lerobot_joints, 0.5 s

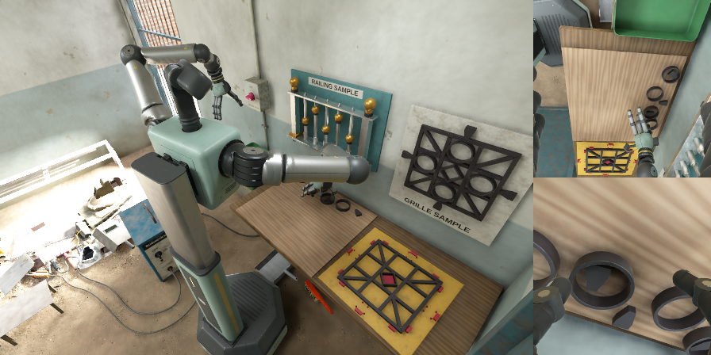R joints 73 49 -98 97 -62 -16 21, 527 -250 74, 13 7 -99, -40 91 2, 83, tips 0 -51 145, 23 102 129, 0 49 147, -23 102 129. L joints -17 135 40 119 -63 45 -33, 444 245 488, 5 -17 -98, 98 -17 8, 126, tips 0 76 145, 23 -74 147, 0 -74 147, -23 -74 147. Torso joints 840. Base. Camera -403 -732 1058, 57 53 -63, 61 -78 -10
{"right_j1.pos": 73.1, "right_j2.pos": 48.6, "right_j3.pos": -97.6, "right_j4.pos": 97.0, "right_j5.pos": -62.4, "right_j6.pos": -16.0, "right_j7.pos": 21.0, "right_grip.pos": 66, "right_thumb_x.pos": 0.0, "right_thumb_y.pos": -51.5, "right_thumb_z.pos": 145.2, "right_index_x.pos": 23.0, "right_index_y.pos": 102.1, "right_index_z.pos": 128.9, "right_middle_x.pos": 0.0, "right_middle_y.pos": 49.4, "right_middle_z.pos": 146.7, "right_ring_x.pos": -23.0, "right_ring_y.pos": 102.1, "right_ring_z.pos": 128.9, "left_j1.pos": -17.4, "left_j2.pos": 134.7, "left_j3.pos": 39.6, "left_j4.pos": 119.3, "left_j5.pos": -63.5, "left_j6.pos": 45.2, "left_j7.pos": -33.4, "left_grip.pos": 100, "left_thumb_x.pos": 0.0, "left_thumb_y.pos": 75.7, "left_thumb_z.pos": 144.9, "left_index_x.pos": 23.0, "left_index_y.pos": -74.0, "left_index_z.pos": 146.6, "left_middle_x.pos": 0.0, "left_middle_y.pos": -74.0, "left_middle_z.pos": 146.6, "left_ring_x.pos": -23.0, "left_ring_y.pos": -74.0, "left_ring_z.pos": 146.6, "t1.pos": 840.0, "forward.pos": 0.0, "left.pos": 0.0, "turn_left.pos": 0.0}

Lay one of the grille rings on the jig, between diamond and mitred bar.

{"right_j1.pos": 73.6, "right_j2.pos": 32.5, "right_j3.pos": -97.5, "right_j4.pos": 85.7, "right_j5.pos": -62.7, "right_j6.pos": -17.8, "right_j7.pos": 27.3, "right_grip.pos": 66, "right_thumb_x.pos": 0.0, "right_thumb_y.pos": -51.8, "right_thumb_z.pos": 145.2, "right_index_x.pos": 23.0, "right_index_y.pos": 102.2, "right_index_z.pos": 129.5, "right_middle_x.pos": 0.0, "right_middle_y.pos": 49.3, "right_middle_z.pos": 146.7, "right_ring_x.pos": -23.0, "right_ring_y.pos": 102.2, "right_ring_z.pos": 129.5, "left_j1.pos": -17.3, "left_j2.pos": 134.7, "left_j3.pos": 39.7, "left_j4.pos": 119.4, "left_j5.pos": -63.5, "left_j6.pos": 45.2, "left_j7.pos": -33.4, "left_grip.pos": 100, "left_thumb_x.pos": 0.0, "left_thumb_y.pos": 75.7, "left_thumb_z.pos": 144.9, "left_index_x.pos": 23.0, "left_index_y.pos": -74.0, "left_index_z.pos": 146.6, "left_middle_x.pos": 0.0, "left_middle_y.pos": -74.0, "left_middle_z.pos": 146.6, "left_ring_x.pos": -23.0, "left_ring_y.pos": -74.0, "left_ring_z.pos": 146.6, "t1.pos": 840.1, "forward.pos": 0.0, "left.pos": 0.1, "turn_left.pos": 0.0}
